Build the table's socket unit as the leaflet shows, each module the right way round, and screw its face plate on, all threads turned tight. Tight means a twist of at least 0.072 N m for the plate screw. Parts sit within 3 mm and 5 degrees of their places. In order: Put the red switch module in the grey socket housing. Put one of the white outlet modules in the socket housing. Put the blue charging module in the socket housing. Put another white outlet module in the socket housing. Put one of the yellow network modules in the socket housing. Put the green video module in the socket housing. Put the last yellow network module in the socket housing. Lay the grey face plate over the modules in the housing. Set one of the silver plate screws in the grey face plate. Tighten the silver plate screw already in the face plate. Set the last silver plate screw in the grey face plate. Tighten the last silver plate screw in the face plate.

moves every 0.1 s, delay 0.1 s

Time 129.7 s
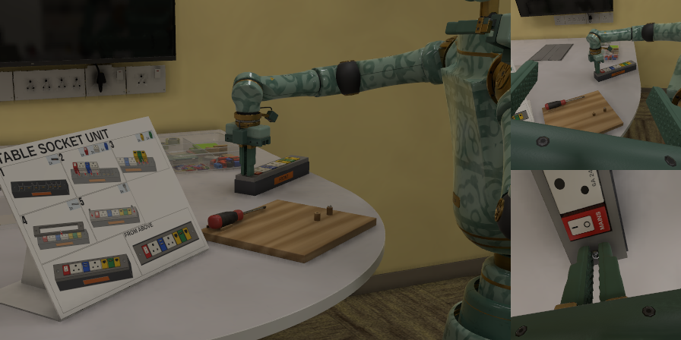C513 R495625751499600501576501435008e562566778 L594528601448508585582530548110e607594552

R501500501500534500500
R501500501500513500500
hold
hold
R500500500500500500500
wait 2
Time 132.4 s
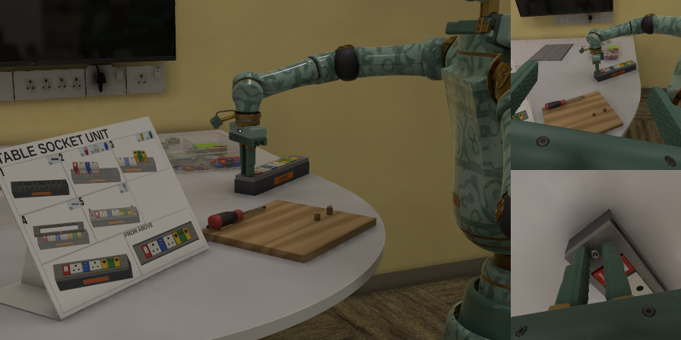C513 R495624751500600501439499579015e561556778 L594528601448508585582530548110e607594552

R501500500500447499500
R500500500500447499500
R500500500500446500500
R501500500500446500500
R500500500500453500485
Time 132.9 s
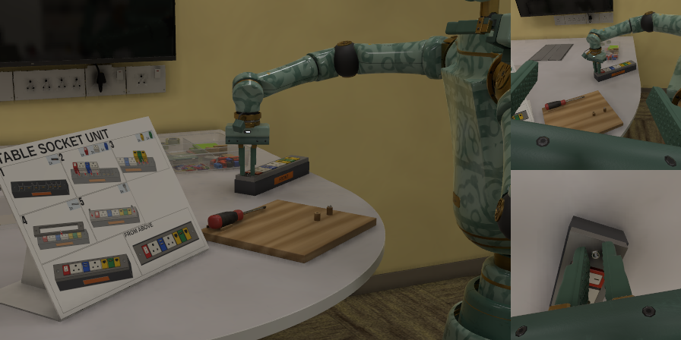C513 R495625751499600501400499493015e560554778 L594528601448508585582530548110e607594552

R500500500500490500500
R500500501500529500500
R500500501500550500500
R500500501500554500500
R500500501500555501500
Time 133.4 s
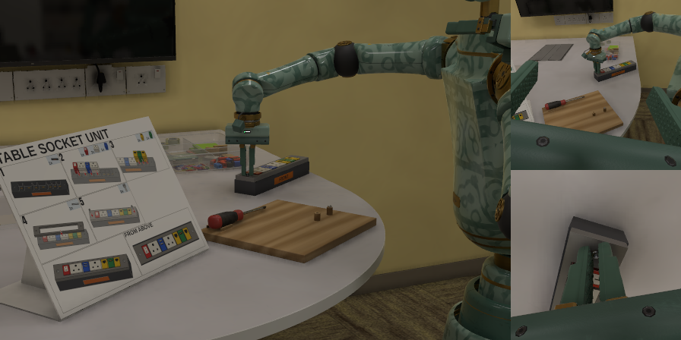C513 R495625751500600501401500514008e560553778 L594528601448508585582530548110e607594552

R500500501500554501500
R501500501500554501500
R501500501500554501500
R501500501500554501500
R501500501500553500500
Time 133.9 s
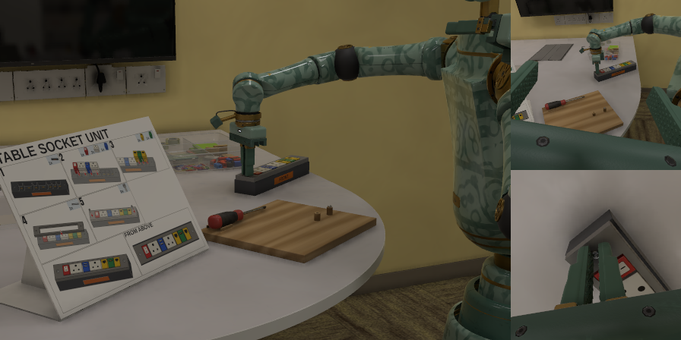C513 R495625751499600500457499590008e561556778 L594528601448508585582530548110e607594552

R501500501500553500500
R501500501500554500500
R501500501500554500500
R501500501500554500500
R501500501500554501500
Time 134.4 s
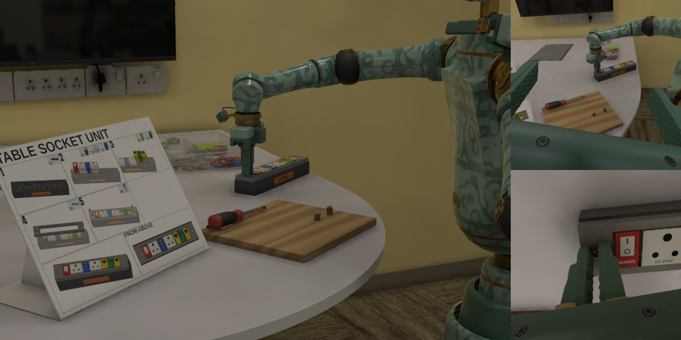C513 R495625751499600500551500586008e561559778 L594528601448508585582530548110e607594552

R501500501500554501500
R501500501500553500500
R501500501500553500500
R501500501500554500500e501511498
R501500501500554500500
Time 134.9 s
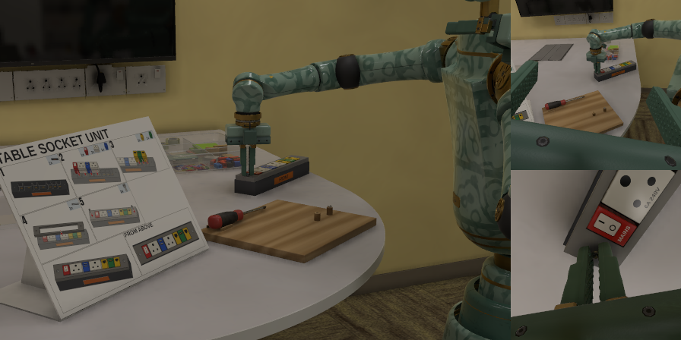C513 R495625751499600501600501506008e562562778 L594528601448508585582530548110e607594552

R501500501500554500500
R501500501500554500500
R501500501500554500500
R501500501500550501500
R501500501500532500500
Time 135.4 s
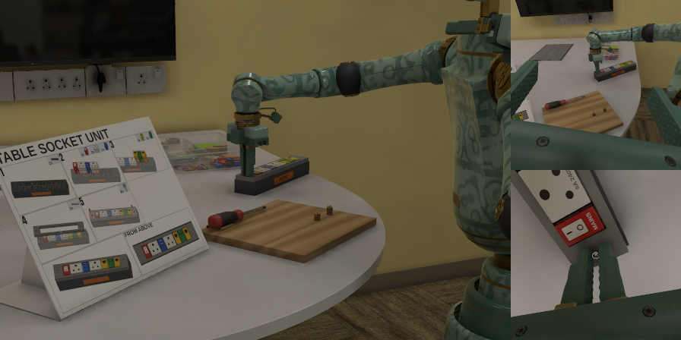C513 R495625751500600500560501420008e563567777 L594528601448508585582530548110e607594552

R501500501500512500500
hold
hold
R501499500500500500500
hold
hold
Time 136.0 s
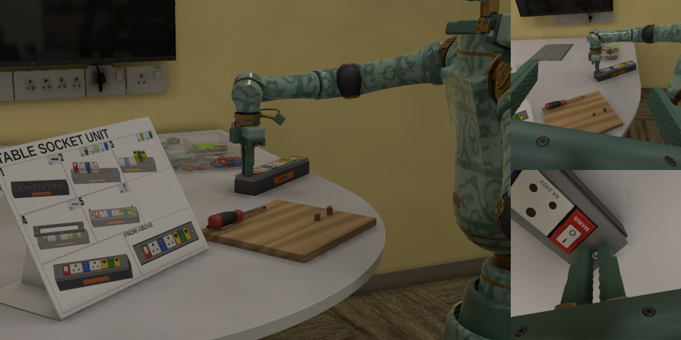C513 R495625751499600500543501410008e563568777 L594528601448508585582530548110e607594552

hold
R501499501501477500510
R501499501501455500507
R500499500500446499500
R500499500500446499500
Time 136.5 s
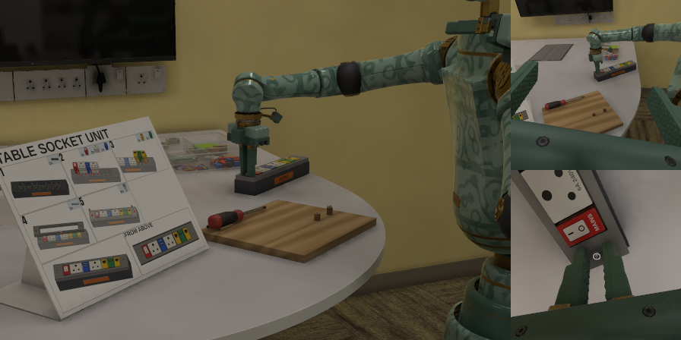C513 R495625751499600501576501434015e563567778 L594527601448508585582530548110e607594552

R500499499500447500500
R501499500500447500500
R501499500500446500500
R500499500500446500500
R500499500500447500500
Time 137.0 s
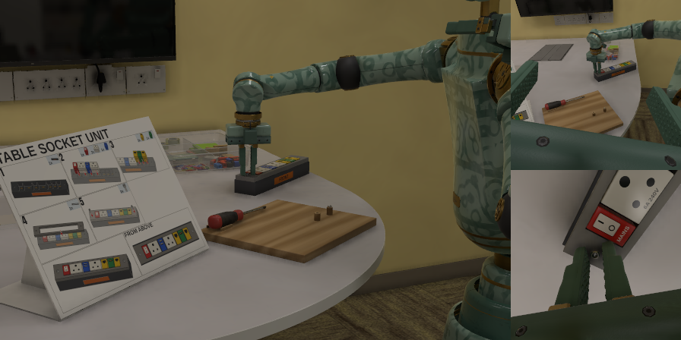C513 R495625751499600500596501526015e562563778 L594528601448508585582530548110e607594552

R500500500500447500500
R500500500501447500500
R500500500501447500500
R500499500500447499500
R500499500500446499500
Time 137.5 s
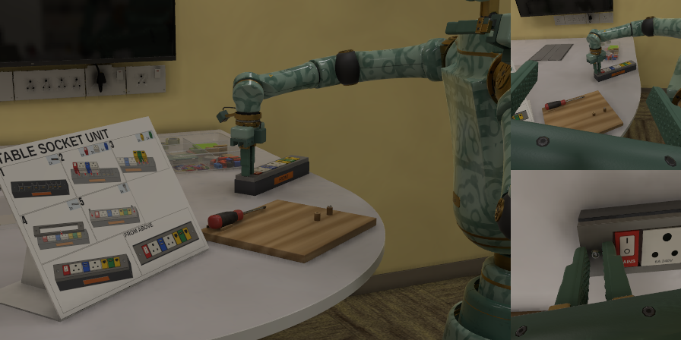C513 R495625751499600501533500594015e561559778 L594528601448508585582530548110e607594552

R501499500500446500500
R501499500500447500500
R501500501500447499500
R500500500500447499500
R500499500500447500500
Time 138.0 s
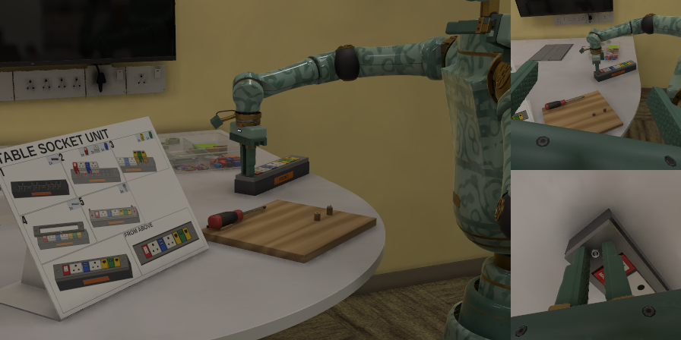C513 R495625751500600501440499580015e561556778 L594528601448508585582530548110e607594552

R500499500500447500500
R500499500500446499500
R500500500500446499500
R501501500500447499500
R501500500500454500485
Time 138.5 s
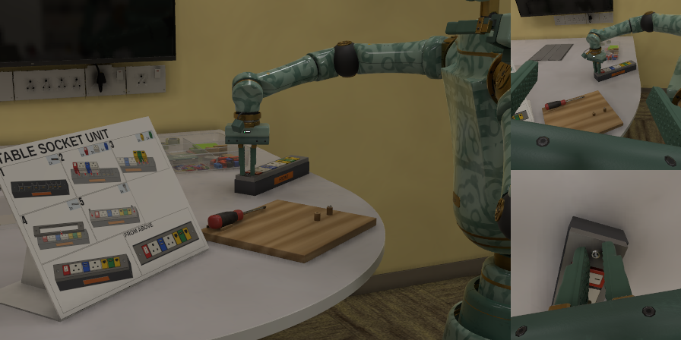C513 R495625751500600501400500495015e560553777 L594528601448508585582530548110e607594552

R500500500500490500500
R500500500500529500500
R500500500500550501500
R500500500500554501500
R500500500500553501500
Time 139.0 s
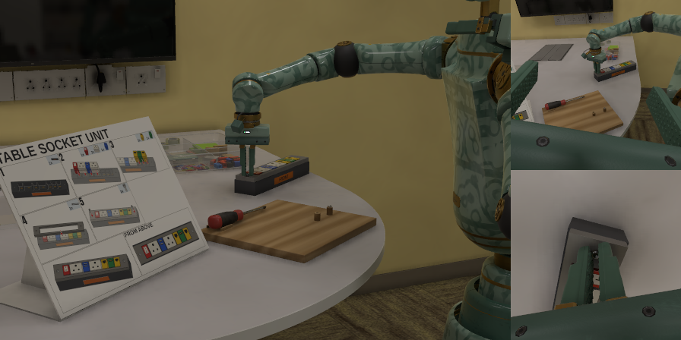C513 R495625751500600501401499517008e560554777 L594528601448508585582530548110e607594552

R500500500500553501500
R501500501500553501500
R501500501500553501500
R500500500500554501500
R500500500500554501500
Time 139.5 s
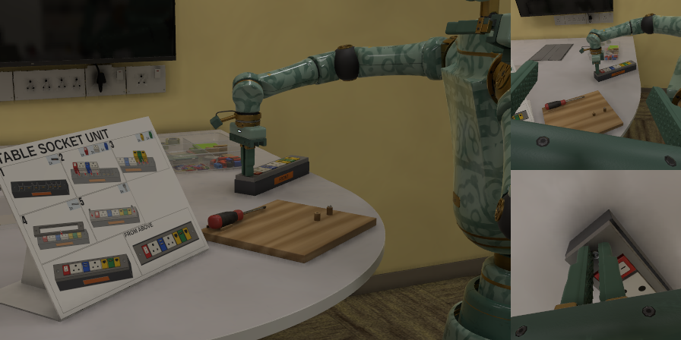C513 R495625751499600501458499591008e561556778 L594528601448508585582530548110e607594552

R500500500500553501500
R501500501500553501500
R501500501500553501500
R501500501500554500500
R500500501500554500500
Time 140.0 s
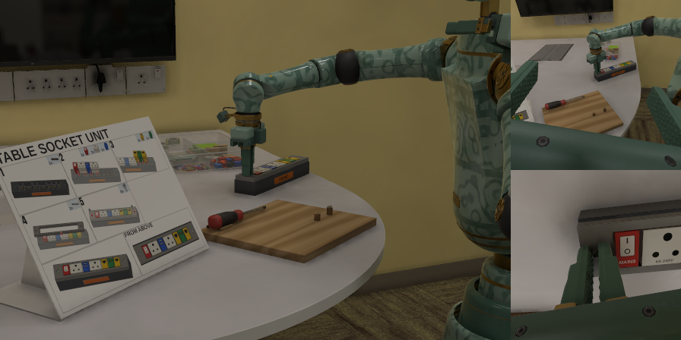C513 R495625751499600501552500586008e561559779 L594528601448508585582530548110e607594552

R500500500500553500500
R501500501500553501500
R501500501500553501500
R501500501500554500500
R501500501500554500500
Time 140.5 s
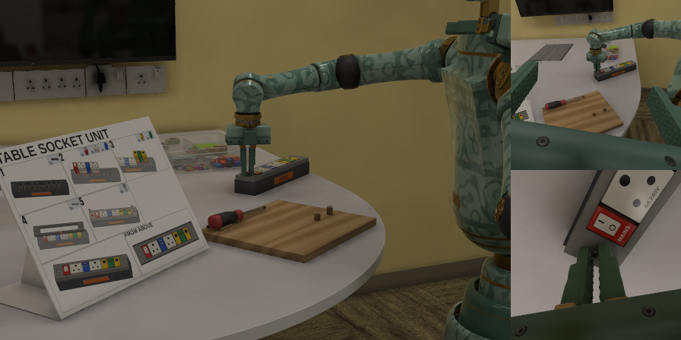C513 R495625751499600501600501505008e562562778 L594528601448508585582530548110e607594552

R501500501500553500500e502511499
R501500501500553501500
R501500501500554501500
R501500501500550500500
R501500501500532500500
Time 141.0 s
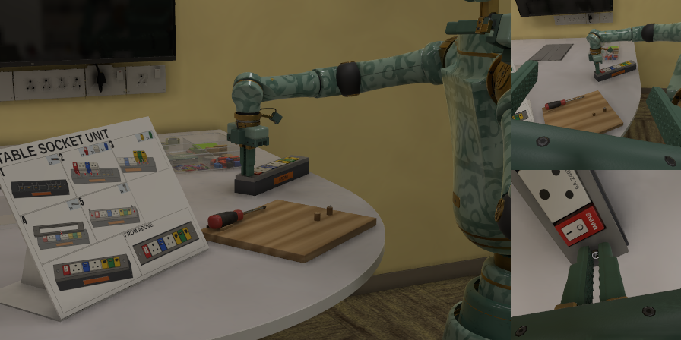C513 R495625751499600501560501420008e563567778 L594528601448508585582530548110e607594552

hold
hold
hold
R501499500500500500500
hold
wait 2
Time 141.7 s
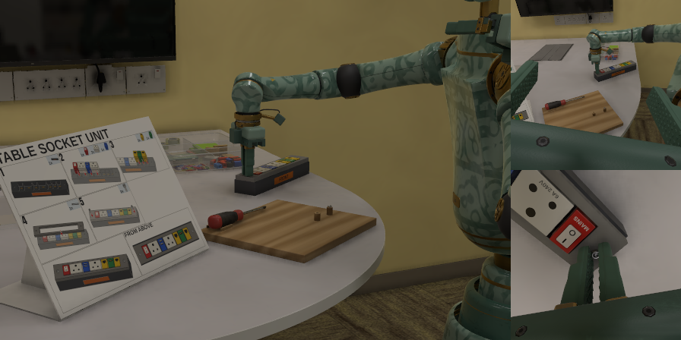C513 R495625751499600500544501410008e563568777 L594528601448508585582530548110e607594552

R501499501501477499510
R501499501501455499507
R501499500500445499500
R500499500500445500500
R500499500500446500500
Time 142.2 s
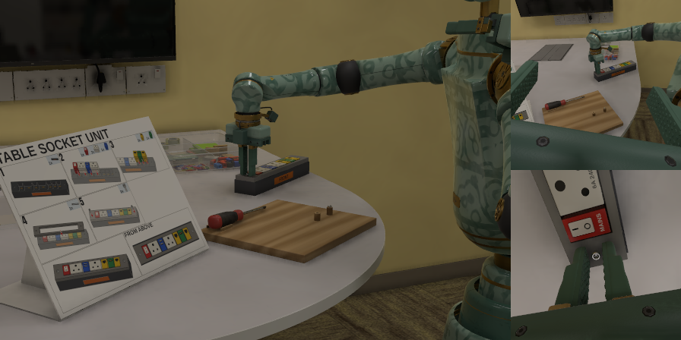C513 R495625751500600501587501451015e562565778 L594528601448508585582530548110e607594552

R500498500500446500500
R500499500500446500500
R500499500500445500500
R500499500500445499500
R500500500500446499500
